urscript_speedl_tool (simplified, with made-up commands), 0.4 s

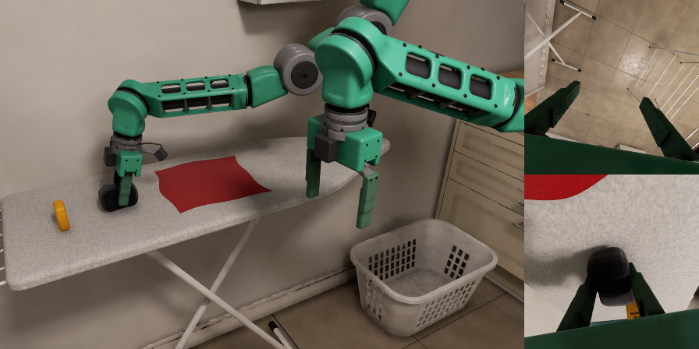R -341 547 909, -24 97 -5, 47 7 -88, 46. L 122 382 616, 0 100 0, 60 0 -80, 104. Base. Camera 1453, 0 47 88, 100 0 0

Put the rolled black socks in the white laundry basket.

right: speedl(in_tool([-0.018, -0.006, -0.074, 0.00, 0.00, 0.00]), a=5)
right: rq_move(149)
left: speedl(in_tool([0.000, 0.000, 0.000, 0.00, 0.00, 0.00]), a=5)
left: rq_move(0)
set_base([0.000, 0.000, 0.000])
